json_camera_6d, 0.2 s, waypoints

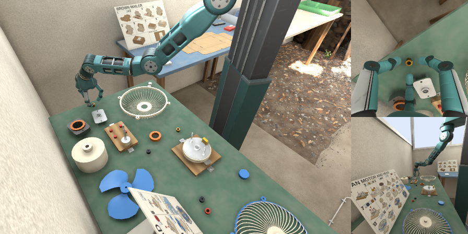R -437 -85 1013, -5 72 69, 91 32 -27, 45, tips 0 -31 152, 27 15 152, -26 15 152. Base. Camera 1479, 5 -72 -69
{"arm": {"position": [-0.437, -0.085, 1.013], "rotation": [0.417, -0.615, 0.669, 0.907, 0.325, -0.267], "gripper": 0.045, "thumb": [0.000, -0.031, 0.152], "index": [0.027, 0.015, 0.152], "middle": [-0.026, 0.015, 0.152]}, "base": [0.000, 0.000, 0.000]}

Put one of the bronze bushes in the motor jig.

{"arm": {"position": [-0.437, -0.072, 1.023], "rotation": [0.417, -0.616, 0.669, 0.907, 0.325, -0.267], "gripper": 0.036, "thumb": [0.000, -0.026, 0.152], "index": [0.023, 0.014, 0.152], "middle": [-0.022, 0.013, 0.152]}, "base": [0.000, 0.000, 0.000]}
